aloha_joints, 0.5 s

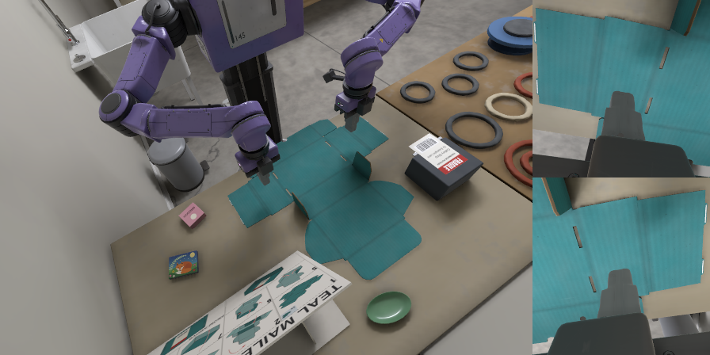R joints 68 47 108 101 -66 -116 84, 512 -201 81, 1 0 -100, 8 -100 0, 0. L joints 73 35 101 102 -66 -115 108, 486 100 81, 1 0 -100, 9 -100 0, 0. Torso joints 776. Base. Camera 890 -285 653, -55 13 -83, 44 88 -15
[1.274, 0.617, 1.767, 1.777, -1.152, -1.999, 1.878, 0.00, 1.192, 0.823, 1.891, 1.757, -1.149, -2.024, 1.472, 0.00, 0.776, 0.000, 0.000, 0.000]

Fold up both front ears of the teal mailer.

[1.209, 0.849, 1.725, 2.183, -1.193, -1.962, 2.042, 0.00, 1.073, 1.152, 1.906, 2.134, -1.183, -1.918, 1.484, 0.00, 0.777, 0.000, 0.000, 0.000]
